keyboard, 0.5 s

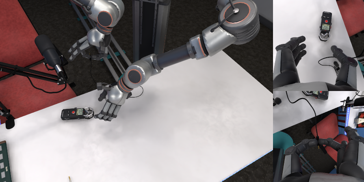R -198 572 622, -49 86 -14, -83 -51 -23, 1, tips 0 -11 128, 23 77 145, 0 7 130, -23 78 145. L -142 675 442, -64 76 -10, -16 0 99, 72, tips 0 45 145, 23 -44 147, 0 -44 147, -23 -44 147. Base. Camera 757, 0 79 62, 100 0 0

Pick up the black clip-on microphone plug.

R> x1 B 0 0 -4.2
